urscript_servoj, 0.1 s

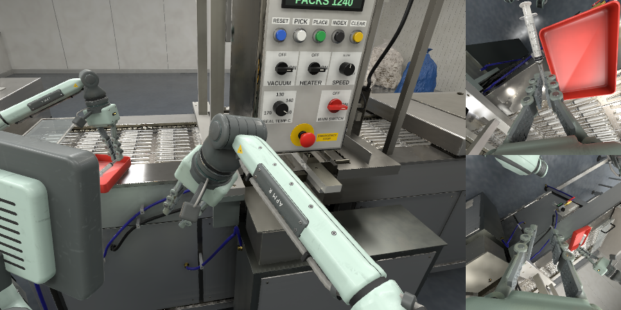R joints -21 131 65 114 -26 71 -131, 364 -57 1096, 5 54 -84, -18 83 53, 28. L joints -42 119 66 84 -62 104 -133, 524 370 1021, 7 -16 -99, -37 91 -17, 5. Torso joints 238. Camera 58 -368 1446, 75 47 -46, 55 -83 4
servoj([-0.3705, 2.2857, 1.1276, 1.9844, -0.4473, 1.2475, -2.2898]) # right
rq_move(194) # right
servoj([-0.7252, 2.0825, 1.1543, 1.4678, -1.0886, 1.8128, -2.3257]) # left
rq_move(243) # left
set_torso([0.238])

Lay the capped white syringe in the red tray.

servoj([-0.3702, 2.2850, 1.1276, 1.9840, -0.4471, 1.2486, -2.2898]) # right
servoj([-0.6922, 2.1100, 1.0422, 1.3618, -1.1401, 1.8513, -2.4157]) # left
rq_move(255) # left
